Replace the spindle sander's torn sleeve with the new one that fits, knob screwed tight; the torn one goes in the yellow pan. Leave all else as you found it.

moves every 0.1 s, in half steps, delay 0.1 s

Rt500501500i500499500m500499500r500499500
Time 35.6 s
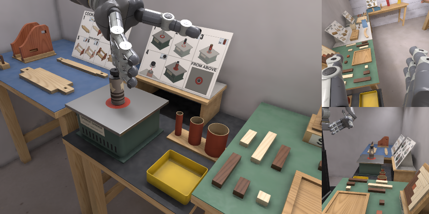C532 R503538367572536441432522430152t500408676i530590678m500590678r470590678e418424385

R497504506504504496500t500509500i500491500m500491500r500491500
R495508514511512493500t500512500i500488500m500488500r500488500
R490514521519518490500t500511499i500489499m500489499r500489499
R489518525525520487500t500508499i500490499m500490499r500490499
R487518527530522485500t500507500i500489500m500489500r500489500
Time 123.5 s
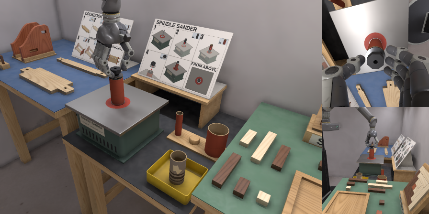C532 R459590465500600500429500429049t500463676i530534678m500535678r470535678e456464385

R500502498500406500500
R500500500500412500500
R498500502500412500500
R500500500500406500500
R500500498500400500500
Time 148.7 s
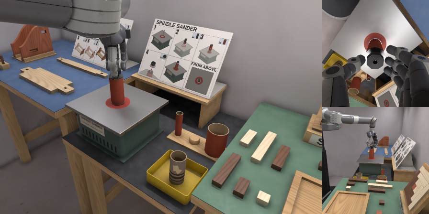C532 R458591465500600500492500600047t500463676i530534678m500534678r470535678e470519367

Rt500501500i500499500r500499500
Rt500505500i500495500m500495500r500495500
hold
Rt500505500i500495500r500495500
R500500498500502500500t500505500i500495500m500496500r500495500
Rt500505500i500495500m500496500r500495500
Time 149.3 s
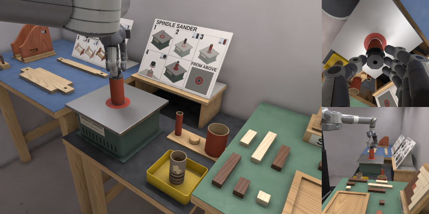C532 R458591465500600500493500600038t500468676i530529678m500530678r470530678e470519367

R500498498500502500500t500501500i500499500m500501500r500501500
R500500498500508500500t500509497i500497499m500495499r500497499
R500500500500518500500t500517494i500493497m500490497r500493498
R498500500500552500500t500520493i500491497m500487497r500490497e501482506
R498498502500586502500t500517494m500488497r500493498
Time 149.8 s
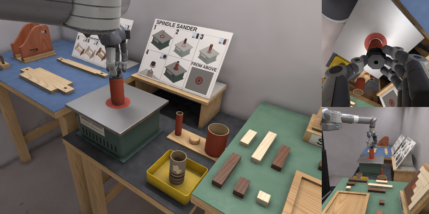C532 R458591465500600500506500600034t500472675i530522676m500530678r470523677e470517367

R498498502500602502500i500496499m500486496r500496499e503454506
R498498504500606500500t500512496i500499500m500488497r500499500
R500498504500606500500t500510497i500501501m500490498r500501501e499454508
R500498504500604500500t500508498i500502501m500490498r500503501
R500498502500604500500t500507498i500503501r500503501e497456510
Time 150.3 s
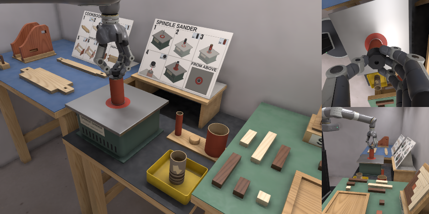C532 R458591465500600500585500552034t500473675i530518676m500531678r470519676e471506368

R500498502500604502500t500506498m500491498r500503501
R502500502500604502500t500505499i500502501e492452515
R500498502500604500500m500490498e490450517
R500498500500606500500e491454513
R500500500500608500500
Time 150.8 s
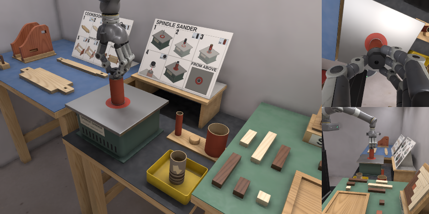C532 R458591466500600500590500457034t500473676i530521677m500531678r470522677e469493372

R500500500500608500500m500492498e486454517
R500500500500608500500
R500500500500608500500t500504499m500492499e482452518
R500500500500608500500i500501501r500501501
R500500498500610500500e480456518
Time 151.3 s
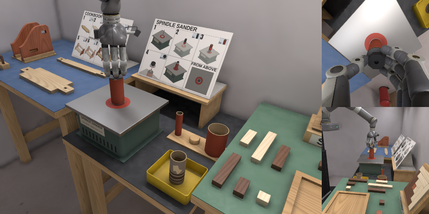C532 R459591466500600500509500400034t500473676i530521677m500531678r470522677e465479377

R500500498500610500500t500504499i500501500m500493498
R498500500500608500500t500503499r500501500
R498500500500608500500t500503499i500501500m500494499
R498500500500608500500e471460525
R500500500500610500500t500505499m500493499
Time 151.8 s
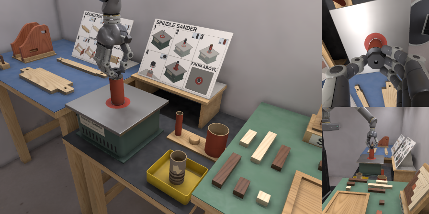C532 R459591465500600500418500443035t500471676i530522677m500530678r470523678e458466384

R500500498500610500500t500506498i500499499m500492498r500499499
R500500498500608500500e467466527
R498500498500608500500i500499500r500499500
R498500498500608500500t500507498
R498500500500584500500t500509498i500499500m500491498r500499500
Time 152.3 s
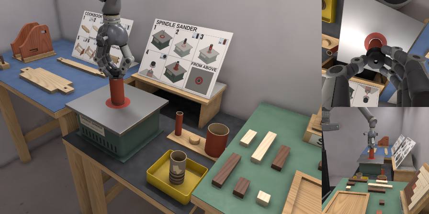C532 R459592465500600500409500542034t500471676i530522677m500529678r470523677e449456392

R498498500500540500500
R500498500m500492498
Rt500508498
Rt500506498m500493498
Rt500505498i500501500r500501500
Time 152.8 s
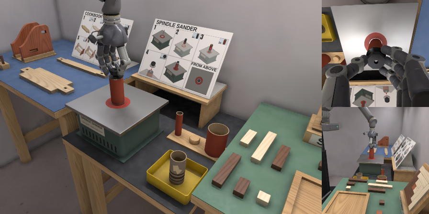C532 R459592465500600500425500566034t500472676i530521677m500530679r470522677e444453395

Rt500504499m500495499
Rt500502500m500498500
R498500502500498500500t500499500m500501500
R498500502500492500500t500498500i500502500m500502500r500502500
R498500502500482500500t500497500i500503500m500504500r500503500
R498500502500448500500t500497500i500505500m500505500r500505500
R500500500500414500500t500494500i500510501m500505500r500509501e535528473
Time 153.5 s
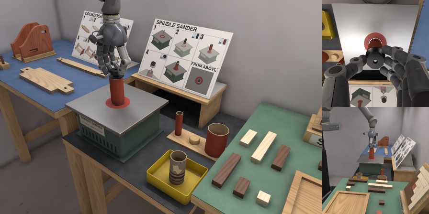C532 R459591465500600500420500560040t500468676i530523677m500532679r470524677e445454395

R502500500500400500500t500494499i500509501m500502499r500508501
R502500500500398500500t500495499i500507501r500506501
R500502500500398500500t500498499r500503500
R498502500500398500500t500501500i500502500m500499500r500502500e535540469
R500500500500398500500
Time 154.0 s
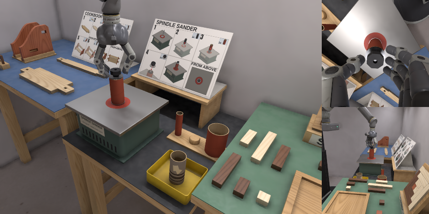C532 R458591465500600500404500474050t500462676i530533678m500535678r470533678e454462387

R502500500500398500500
R500500500500398500500e527540473
R498500500500398500500
R500500500500398500500e525546474
R500500500500398500500
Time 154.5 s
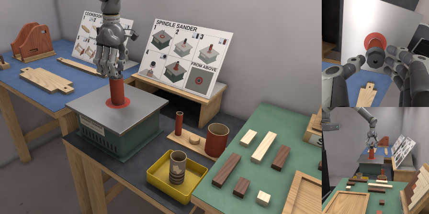C532 R458591465500600500469500405047t500463676i530534678m500534678r470534678e462473380

R498502500500398500500
R498502500500398500500e521550476
R498500500500398502500
R500500500500398502500
R500502500502398500500e512546485
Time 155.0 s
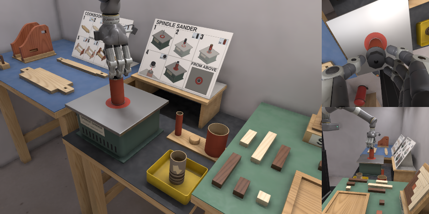C532 R458591465500600500562500421047t500463676i530534678m500534678r470534678e467486374

R500502500502398500500e512550481
R500500498500398500500e510548485
R500500498500398500500e507546491
R498500500500398500500e505546492
R498500502500398500500
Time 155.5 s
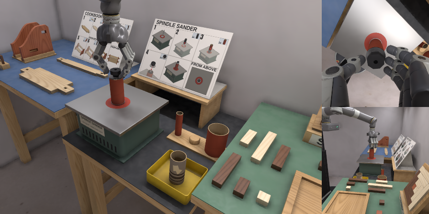C532 R458592465500600500600500507047t500463676i530534678m500534678r470534678e470499370

R500500500500398500500
R500500500500404500500
R500500500500442500500
R500500500500480500500
R500500500e501518494
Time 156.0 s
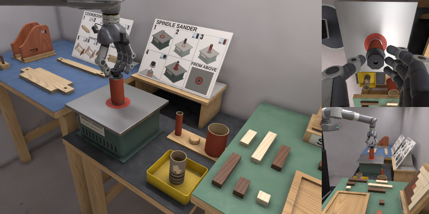C532 R458591465500600500561500579047t500463676i530534678m500534678r470534678e471508368

Re498520498
hold
hold
hold
hold
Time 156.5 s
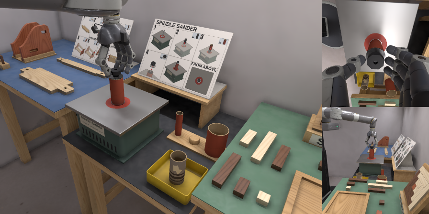C532 R458592465499600500560500580047t500463676i530534678m500534678r470534678e470510368

Rt500505500i500495500m500495500r500495500
R500500498500502500500
Rt500505500i500495500m500495500
Rt500505500i500495500m500495500r500495500
R498500500500502500500t500505500i500495500m500499500r500495500
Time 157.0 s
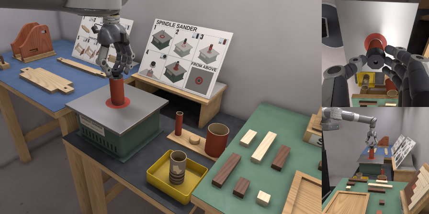C532 R458592465500600500561500580039t500468676i530530678m500530678r470530678e471510368

Rt500502500i500499500m500498500r500499500
R498500498500506500500t500511497i500496499m500494498r500496499
R498500498500518500500t500519493i500492497m500488496r500493497
R498500500500552500500m500487496r500492497e502476504
R500498502500584500500t500517494i500492498m500484496r500492498e499466506
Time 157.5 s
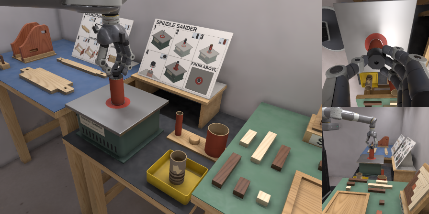C532 R458592465500600500570500572033t500474675i530522676m500531678r470522676e471509368

R500498502500598500500t500514496i500497500m500484497r500496500
R502498502500602500500t500512496r500499501e497454510
R502498502500602500500t500510497i500502501m500487498r500502501
R502500502500602502500t500507498i500503501m500489498r500503501e492452515
R502498500500602502500t500505499i500504501m500490498r500504501e493458513
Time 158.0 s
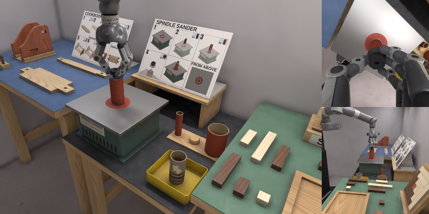C532 R458592466500600500599500487034t500474675i530518676m500531679r470518676e470497371

R500498500500602500500t500503499i500504501m500491498r500504501
R500500500500602500500t500502499i500504501m500492498r500504501e488454517
R500500500500602502500t500502499
R500500500500600502500m500492498e486458517
R498500500500600500500t500505498i500499500m500491498r500499500e486460517
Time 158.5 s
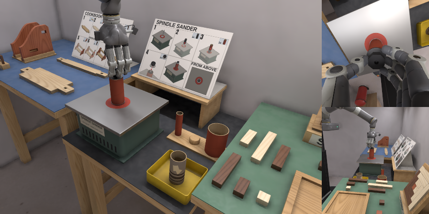C532 R459592466500600500544500410035t500472676i530523677m500530678r470523677e467485375

R498500500500600500500t500508498m500490498
R498500500500600500500t500509497i500498499m500489497r500498499e482460520
R498500500500600500500
R498500500500602500500
R498498500500602500500i500499500m500489498e475460526
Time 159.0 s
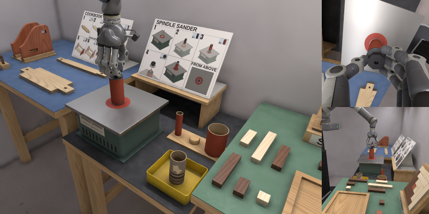C532 R459592466500600500452500412034t500473675i530521676m500530678r470521676e462473380

R498498500500600500500r500499500
R498500500500600500500
R498500502500594500500
R498498502500558500500
R498498502500520500500t500508498r500501500
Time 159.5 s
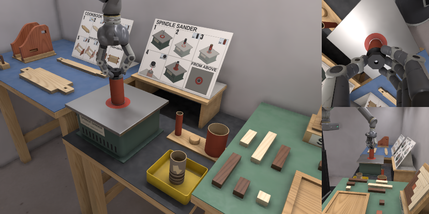C532 R459592465500600500401500484034t500472675i530521676m500530679r470521676e455462388

Ri500501500m500490497
Rt500507498
Rt500510497i500499500m500489497r500499500
R500500504502504500500t500518494i500495499m500485496r500495499e504504496
R502500502502512500500t500524491i500491498m500481495r500491498e502502498
R502500502500522500500
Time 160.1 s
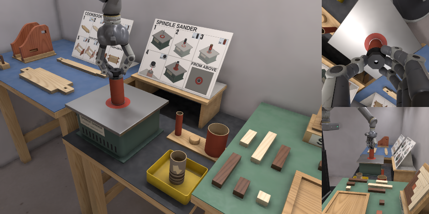C532 R459592465500600500401500489033t500473675i530520676m500530679r470520676e454461388

R498500502500528500500t500523491i500494498m500477493r500494498
R498498502500530500500t500523491i500496499m500475493r500496499
R498498502500532500500
R498500502500532498500
R496498502500532498500
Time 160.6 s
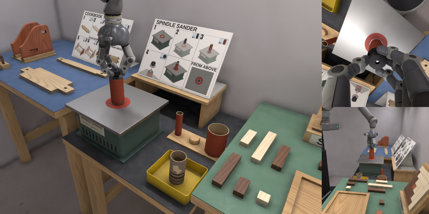C532 R460592465499600500401499515032t500476675i530511674m500532679r470511674e452459390

R496498502500532500500
R496500502500530500500
R496500502500524498500
R496498504500516498500
R498500504500514498500
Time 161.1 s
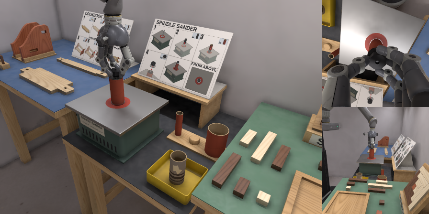C532 R460592465499600500408499540032t500476675i530511674m500532679r470511674e449456392

R498500504500514500500e498500504
R498498502500514500500
R498500502500514498500
R496500502500514498500
R496498504500514500500
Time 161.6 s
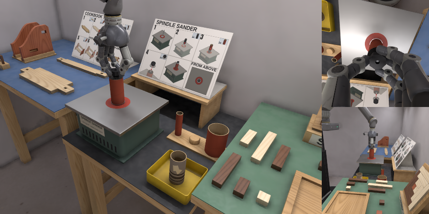C532 R460592465500600500413499549033t500476675i530510674m500532679r470511674e449456393

R496500504500514500500
R500500500500500500500m500473492
hold
hold
hold
